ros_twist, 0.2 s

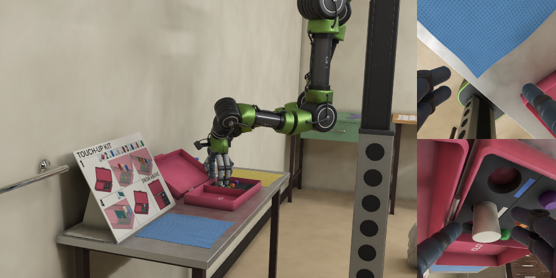R 495 -13 907, -23 48 -84, -90 -43 0, 52, tips 0 -35 145, 12 33 147, -12 34 146. L 362 404 1008, 0 0 -100, 64 -77 0, 76, tips 0 47 146, 12 -46 147, -12 -46 147. Base. Camera -153 1942 1418, 33 -93 -17, -94 -34 2

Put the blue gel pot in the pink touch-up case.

right_twist: {linear: {x: 0.009, y: -0.010, z: 0.109}, angular: {x: -0.03, y: 0.00, z: 0.02}}
right_gripper: {position: 0.052}
right_thumb: {thumb_x: 0.000, thumb_y: 0.000, thumb_z: 0.000}
right_index: {index_x: 0.000, index_y: 0.000, index_z: 0.000}
right_middle: {middle_x: 0.000, middle_y: 0.000, middle_z: 0.000}
left_twist: {linear: {x: 0.000, y: 0.000, z: 0.000}, angular: {x: 0.00, y: 0.00, z: 0.00}}
left_gripper: {position: 0.076}
left_thumb: {thumb_x: 0.000, thumb_y: 0.000, thumb_z: 0.000}
left_index: {index_x: 0.000, index_y: 0.000, index_z: 0.000}
left_middle: {middle_x: 0.000, middle_y: 0.000, middle_z: 0.000}
cmd_vel: {linear: {x: 0.000, y: 0.000}, angular: {z: 0.00}}
